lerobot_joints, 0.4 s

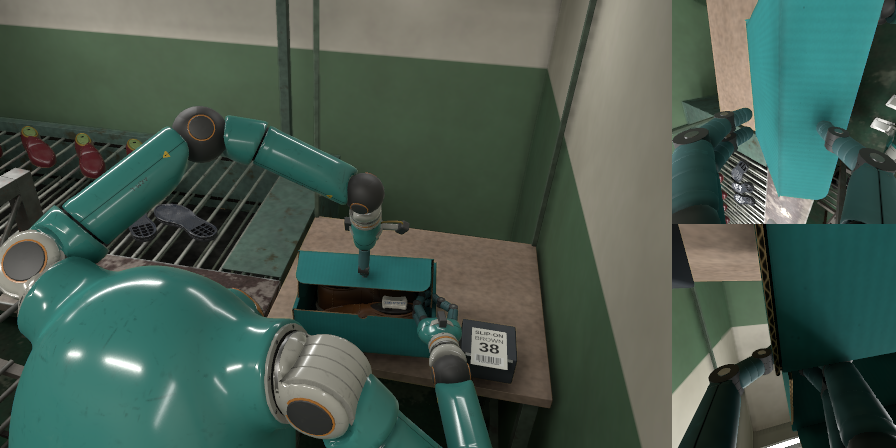R joints 11 46 -16 103 -144 3 97, 554 -271 904, 92 40 -7, -40 92 0, 0, tips 0 -9 144, 12 5 146, -12 6 146. L joints 134 9 -110 72 -74 64 -82, 502 -134 1029, 46 10 -88, -86 -20 -47, 71, tips 0 45 145, 12 -43 147, -12 -43 146. Torso joints 479. Base. Camera -460 -444 1756, 78 31 -55, 38 -93 1
{"right_j1.pos": 11.0, "right_j2.pos": 45.8, "right_j3.pos": -16.1, "right_j4.pos": 103.1, "right_j5.pos": -143.7, "right_j6.pos": 3.2, "right_j7.pos": 97.4, "right_grip.pos": 0, "right_thumb_x.pos": 0.0, "right_thumb_y.pos": -9.1, "right_thumb_z.pos": 144.3, "right_index_x.pos": 11.5, "right_index_y.pos": 5.1, "right_index_z.pos": 145.7, "right_middle_x.pos": -11.5, "right_middle_y.pos": 5.8, "right_middle_z.pos": 145.7, "left_j1.pos": 133.8, "left_j2.pos": 9.1, "left_j3.pos": -109.8, "left_j4.pos": 72.5, "left_j5.pos": -74.4, "left_j6.pos": 64.4, "left_j7.pos": -81.6, "left_grip.pos": 56, "left_thumb_x.pos": 0.0, "left_thumb_y.pos": 45.4, "left_thumb_z.pos": 145.2, "left_index_x.pos": 11.5, "left_index_y.pos": -42.6, "left_index_z.pos": 146.7, "left_middle_x.pos": -11.5, "left_middle_y.pos": -42.8, "left_middle_z.pos": 146.4, "t1.pos": 479.3, "forward.pos": 0.0, "left.pos": 0.0, "turn_left.pos": 0.0}

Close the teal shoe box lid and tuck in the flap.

{"right_j1.pos": 11.0, "right_j2.pos": 45.8, "right_j3.pos": -15.9, "right_j4.pos": 103.3, "right_j5.pos": -143.6, "right_j6.pos": 3.5, "right_j7.pos": 97.5, "right_grip.pos": 0, "right_thumb_x.pos": 0.0, "right_thumb_y.pos": 8.1, "right_thumb_z.pos": 135.3, "right_index_x.pos": 11.5, "right_index_y.pos": -7.9, "right_index_z.pos": 139.0, "right_middle_x.pos": -11.5, "right_middle_y.pos": -8.2, "right_middle_z.pos": 139.0, "left_j1.pos": 130.1, "left_j2.pos": 7.4, "left_j3.pos": -111.8, "left_j4.pos": 69.3, "left_j5.pos": -76.4, "left_j6.pos": 62.6, "left_j7.pos": -82.5, "left_grip.pos": 61, "left_thumb_x.pos": 0.0, "left_thumb_y.pos": 50.5, "left_thumb_z.pos": 146.2, "left_index_x.pos": 11.5, "left_index_y.pos": -42.7, "left_index_z.pos": 146.7, "left_middle_x.pos": -11.5, "left_middle_y.pos": -43.2, "left_middle_z.pos": 146.4, "t1.pos": 479.3, "forward.pos": 0.1, "left.pos": -0.1, "turn_left.pos": 0.0}
